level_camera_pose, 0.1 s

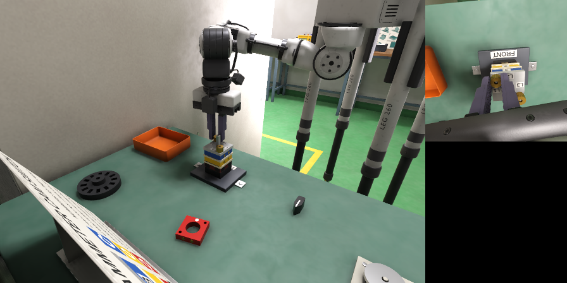R 8 281 561, 0 100 1, 87 0 -50, 17. Base. Camera 390, -1 47 88, 100 1 0
R502570390500600501587500450017 B500500500

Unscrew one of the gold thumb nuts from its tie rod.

R502569390500600500600500502000
